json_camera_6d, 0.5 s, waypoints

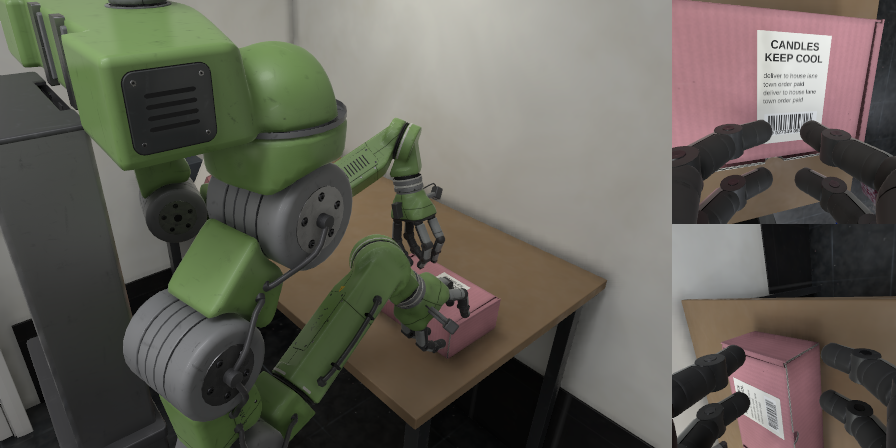R 192 173 937, 52 45 73, -63 78 -3, 50, tips 18 -33 147, 18 33 147, -18 33 147, -18 -33 147. L 179 73 1117, 20 95 25, 59 9 -80, 18, tips 19 18 146, 18 -16 146, -18 -15 146, -18 16 146. Base. Camera 1541, 0 -87 -49
{"right": {"position": [0.192, 0.173, 0.937], "rotation": [0.580, 0.440, -0.686, -0.627, 0.779, -0.030], "gripper": 0.050, "thumb": [0.018, -0.033, 0.147], "index": [0.018, 0.033, 0.147], "middle": [-0.018, 0.033, 0.147], "ring": [-0.018, -0.033, 0.147]}, "left": {"position": [0.179, 0.073, 1.117], "rotation": [0.782, -0.306, 0.543, 0.591, 0.088, -0.802], "gripper": 0.018, "thumb": [0.019, 0.018, 0.146], "index": [0.018, -0.016, 0.146], "middle": [-0.018, -0.015, 0.146], "ring": [-0.018, 0.016, 0.146]}, "base": [0.000, 0.000, 0.000]}

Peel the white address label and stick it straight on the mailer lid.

{"right": {"position": [0.192, 0.173, 0.937], "rotation": [0.580, 0.434, -0.689, -0.624, 0.781, -0.034], "gripper": 0.050, "thumb": [0.018, -0.033, 0.147], "index": [0.018, 0.033, 0.147], "middle": [-0.018, 0.033, 0.147], "ring": [-0.018, -0.033, 0.147]}, "left": {"position": [0.106, 0.006, 1.164], "rotation": [0.781, -0.299, 0.549, 0.622, 0.286, -0.729], "gripper": 0.040, "thumb": [0.019, 0.028, 0.147], "index": [0.018, -0.027, 0.147], "middle": [-0.018, -0.027, 0.147], "ring": [-0.018, 0.028, 0.147]}, "base": [0.000, 0.000, 0.000]}
